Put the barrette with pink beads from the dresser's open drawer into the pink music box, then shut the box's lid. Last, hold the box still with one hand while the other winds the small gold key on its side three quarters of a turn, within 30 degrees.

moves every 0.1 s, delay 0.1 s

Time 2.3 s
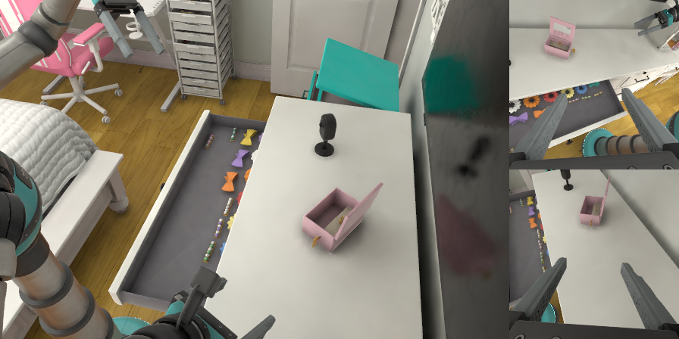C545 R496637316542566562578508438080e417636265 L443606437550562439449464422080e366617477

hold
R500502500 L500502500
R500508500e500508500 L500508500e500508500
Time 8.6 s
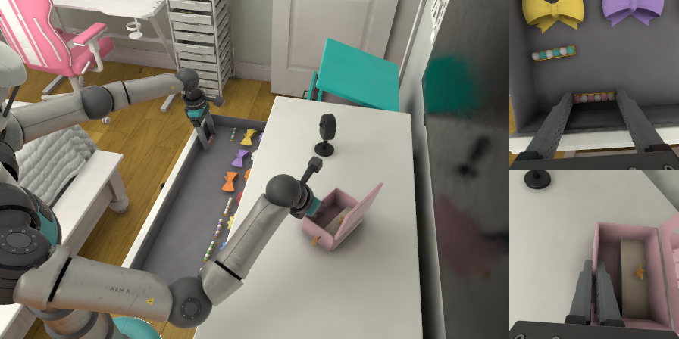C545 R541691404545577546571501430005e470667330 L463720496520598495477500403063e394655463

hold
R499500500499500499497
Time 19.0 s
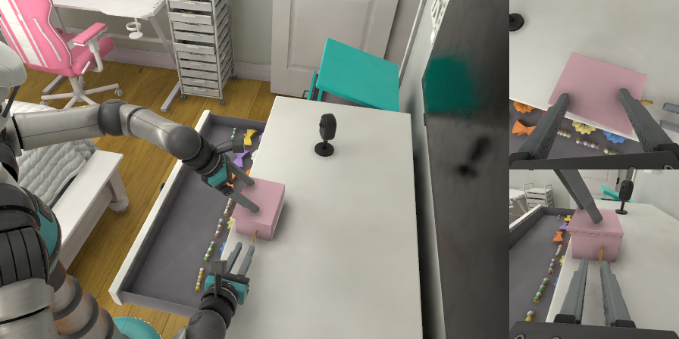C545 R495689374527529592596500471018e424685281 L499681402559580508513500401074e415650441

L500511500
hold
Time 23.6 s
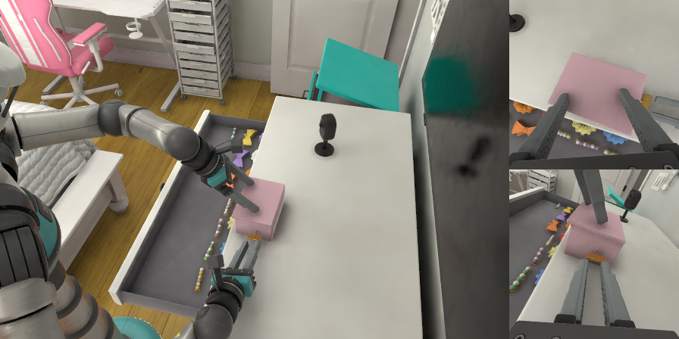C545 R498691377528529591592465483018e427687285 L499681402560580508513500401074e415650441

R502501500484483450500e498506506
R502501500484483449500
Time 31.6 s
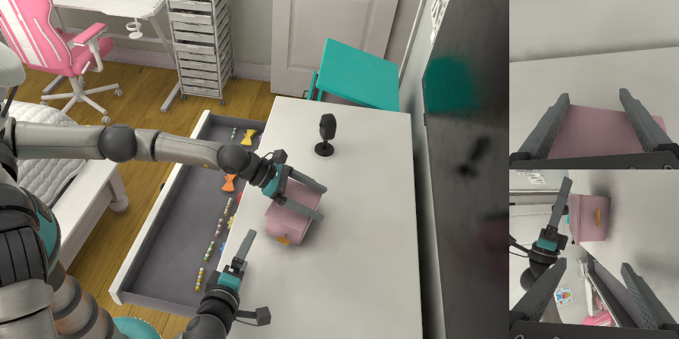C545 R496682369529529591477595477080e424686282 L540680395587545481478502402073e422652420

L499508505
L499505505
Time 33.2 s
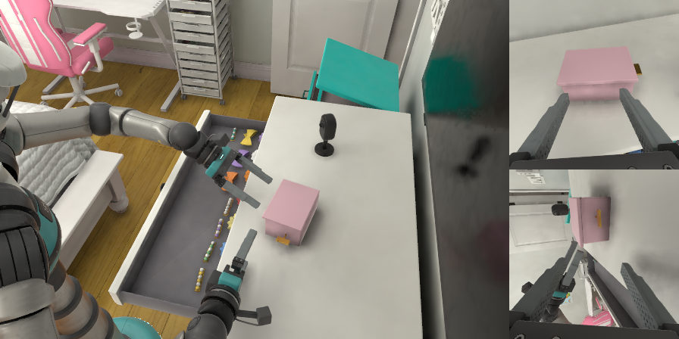C545 R496682369528529591477595477080e424686282 L505685406580550466461500408074e398663456

L512518494
L514510493
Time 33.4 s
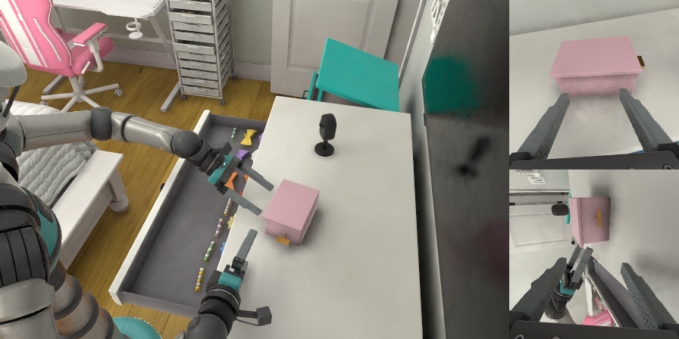C545 R496682369528529591477595477080e424686282 L507690405580550466461500408074e398666455

L515505493
L516501493500501500500
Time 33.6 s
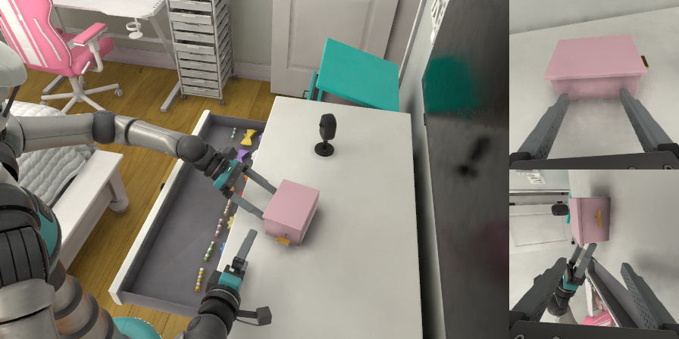C545 R496682369529529591477595477080e424686282 L510692403580550466461500408074e400667452

L517500493500502499500
L519499493500502499500
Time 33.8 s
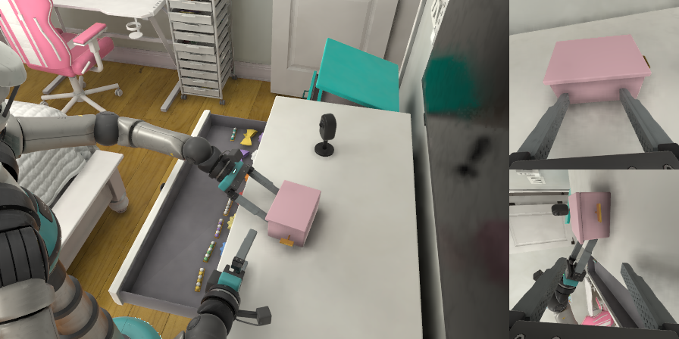C545 R496682369529529591477595477080e424686282 L513692402580550466460500408074e403666449

L520500492499502499500
L520499492499502499500
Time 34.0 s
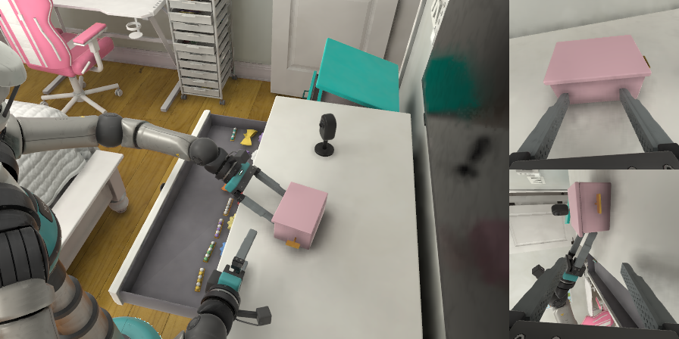C545 R496682369529529591477595477080e424686282 L519692400579549464458500409074e407664445

L521500493499502498500
L521501493500502498500
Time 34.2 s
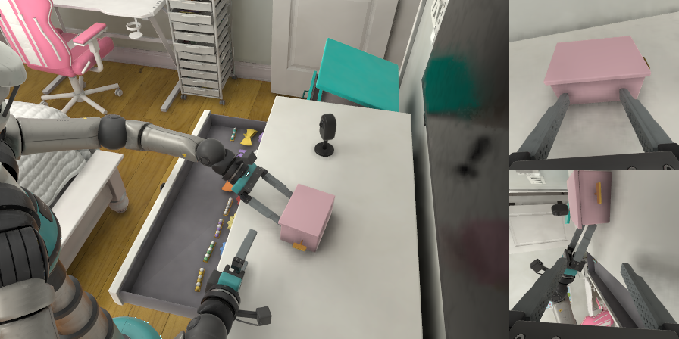C545 R496682369529529591477595477080e424686282 L523692399579548462457499410074e410663441

L521500493500502499500
L519500493499502499500
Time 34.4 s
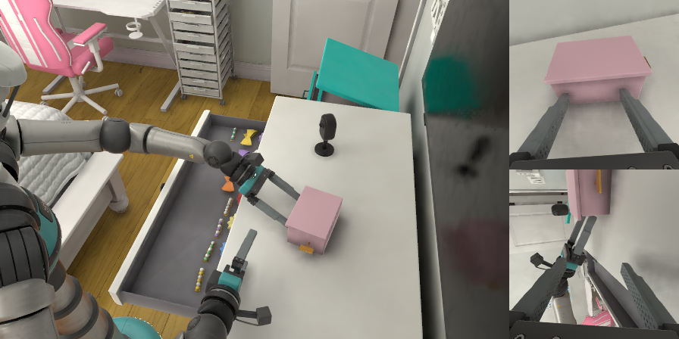C545 R496682369529529591477595477080e424686282 L526692398579547461456500410074e412662438

L516500494499502499500
L511501496
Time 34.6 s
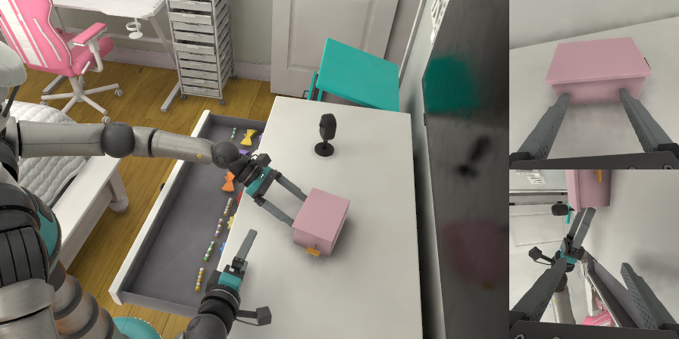C545 R496682369529529591477595477080e424686282 L530692397579546459454499411074e415661433

L507500497500501499500
hold
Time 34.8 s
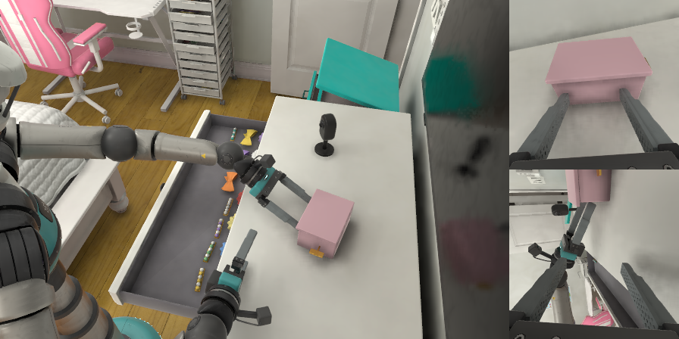C545 R496682369529529591477595477080e424686282 L532692396579545458453500412074e418660427

hold
L501501500
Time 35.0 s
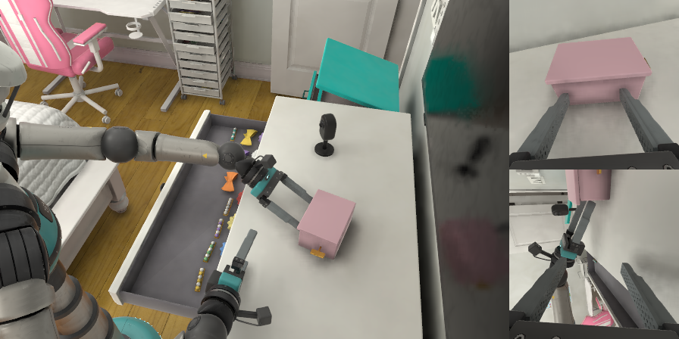C545 R496682369529529591477595477080e424686282 L532692396579545458453500412074e418660427

hold
hold
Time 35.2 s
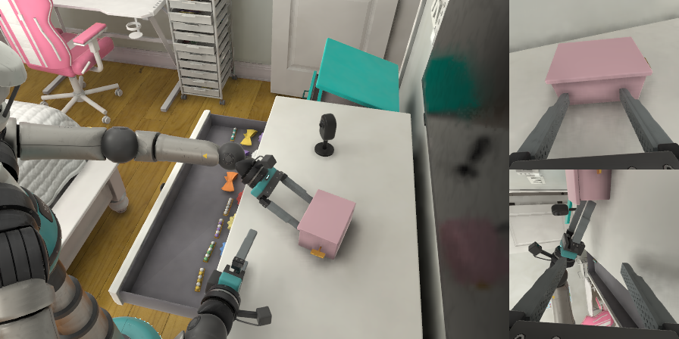C545 R496682369528529591477595477080e424686282 L533692396579545458453500412074e418660427

L497498502
L492495504500500500506
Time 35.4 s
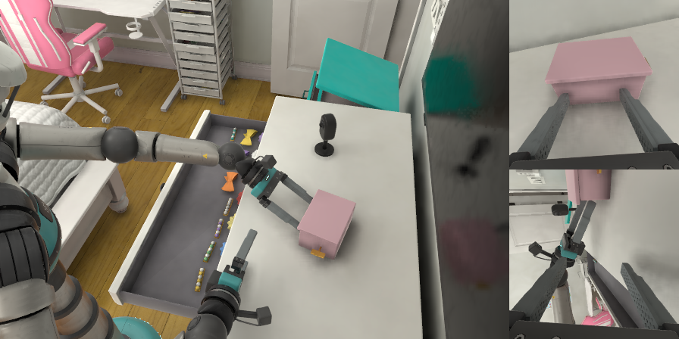C545 R496682369528529591477595477080e424686282 L532692396579545458453500412074e418660427

L485489509
L479481512
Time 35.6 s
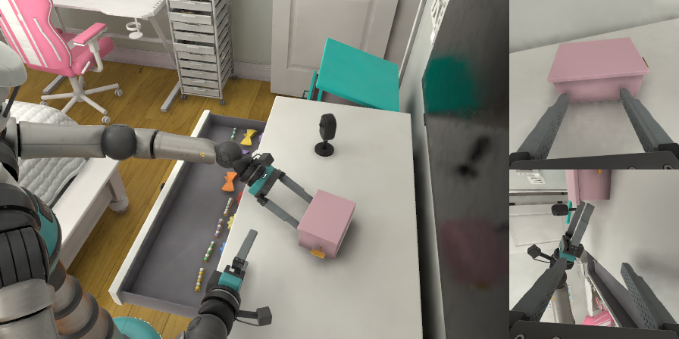C545 R497682369528529591477595477080e424686282 L530690397579545458453500412079e417660430

L476474514
L476472512500500500500
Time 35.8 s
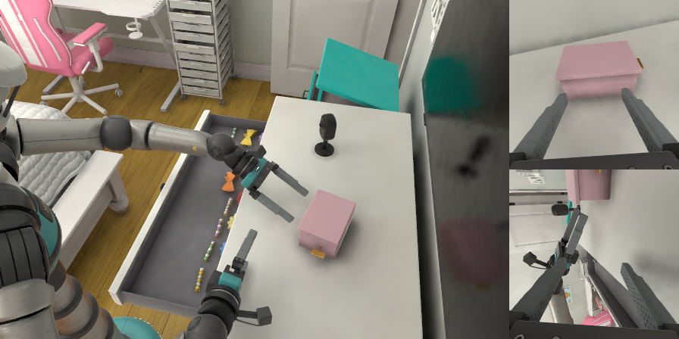C545 R496682369528529591477595477080e424686282 L524684400579545458453500412080e411659442

L481476509
L488484505
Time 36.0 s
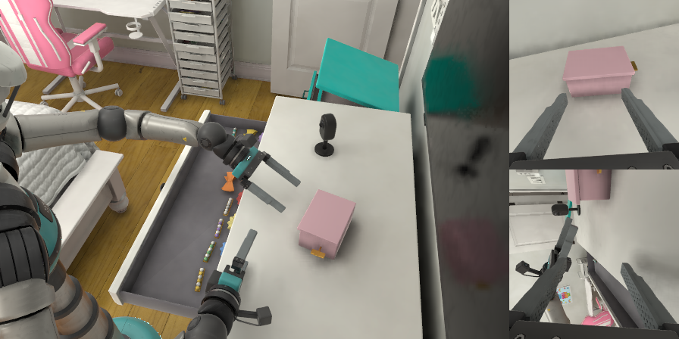C545 R496682369528529591477595477080e424686282 L520680402579545458453500412080e409658446

L495492502
hold
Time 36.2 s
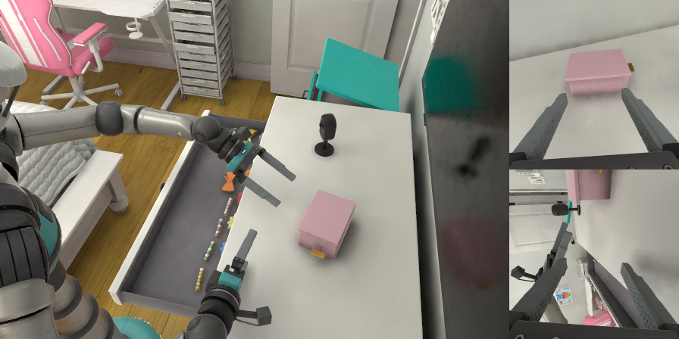C545 R496682369528529591477595477080e424686282 L518677403579545458453500412080e407657449

L500500500
hold
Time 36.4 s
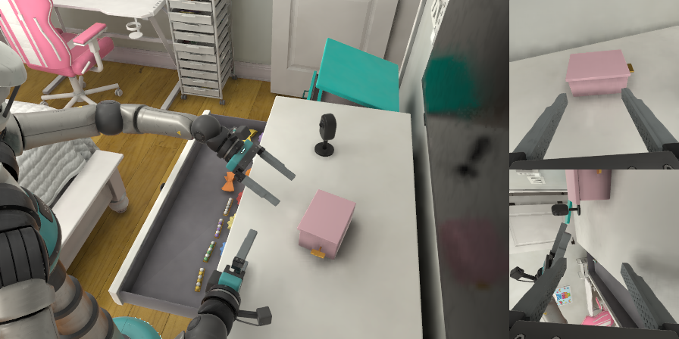C545 R496682369528529591477595477080e424686282 L518677403579545458453500412080e407657449

hold
hold
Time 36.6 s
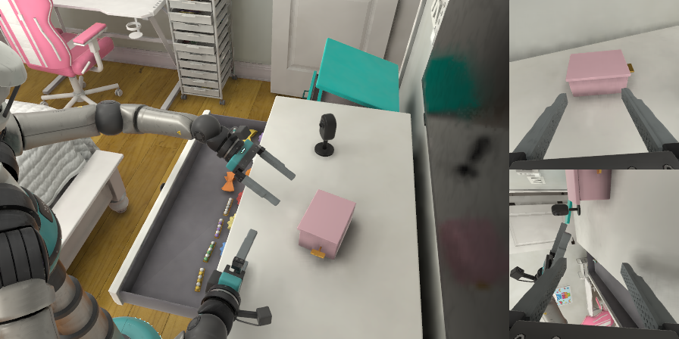C545 R496682369528529591477595477080e424686282 L518677403579545458453500412080e407657449

hold
hold
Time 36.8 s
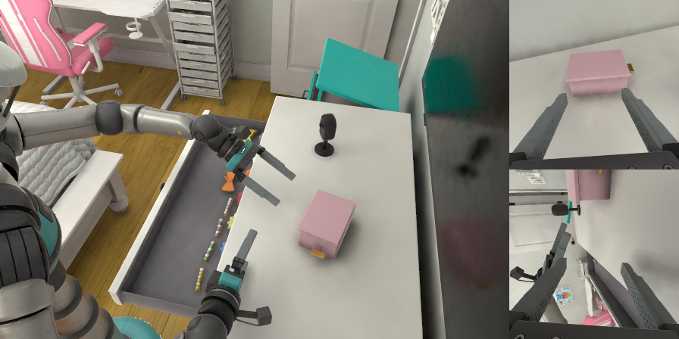C545 R496682369528529591477595477080e424686282 L518677403579545458453500412080e407657449

hold
hold
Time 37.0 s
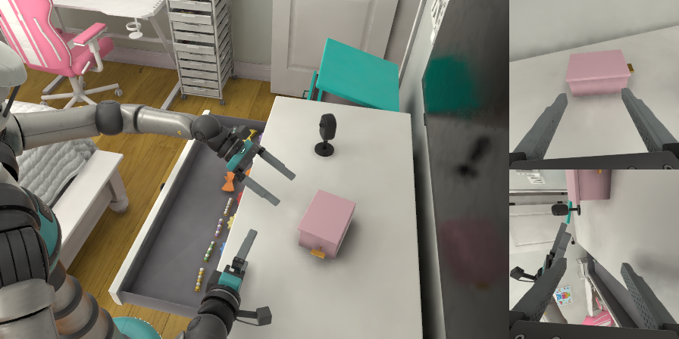C545 R496682369528529591477595477080e424686282 L518677403579545458453500412080e407657449

hold
hold
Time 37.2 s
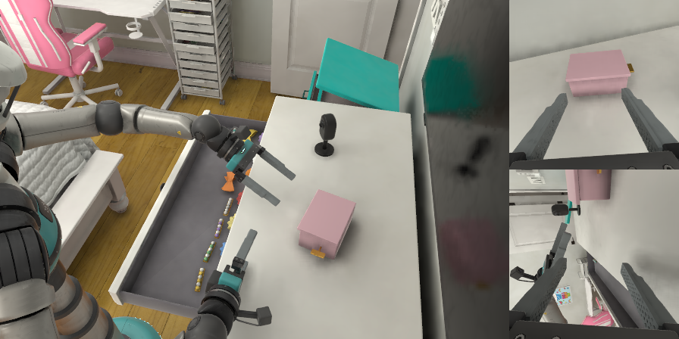C545 R496682369528529591477595477080e424686282 L518677403579545458453500412080e407657449

hold
hold
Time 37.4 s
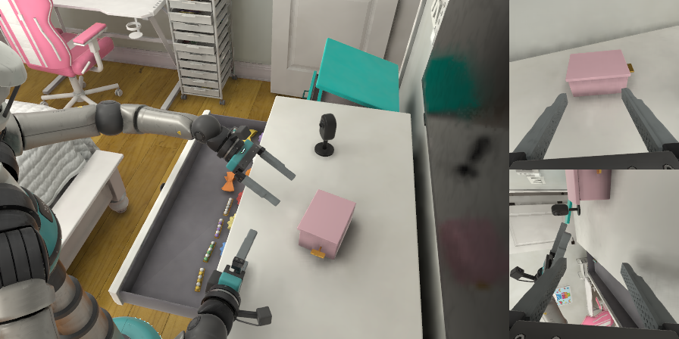C545 R496682369528529591477595477080e424686282 L518677403579545458453500412080e407657449

hold
hold
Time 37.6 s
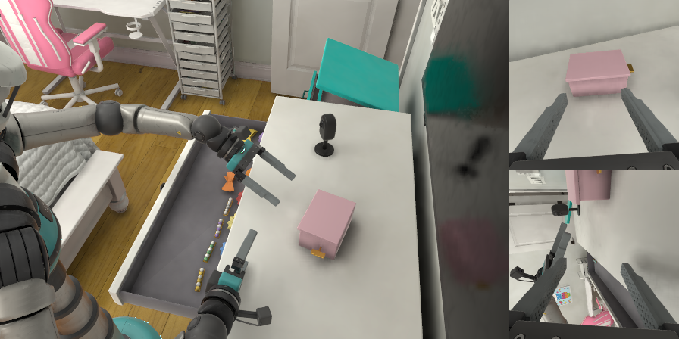C545 R496682369528529591477595477080e424686282 L518677403579545458453500412080e407657449

done
